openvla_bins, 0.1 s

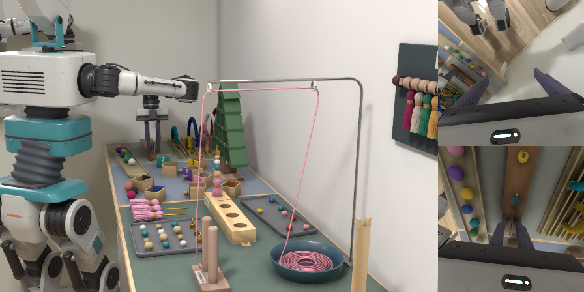R -268 13 2159, 5 100 4, 97 -5 24, 27. L -628 -264 2207, 0 97 23, -94 -8 34, 128. Base. Camera 548, 0 -97 -23

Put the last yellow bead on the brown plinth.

128 117 125 128 128 128 54 128 128 128 128 128 128 255 128 128 128
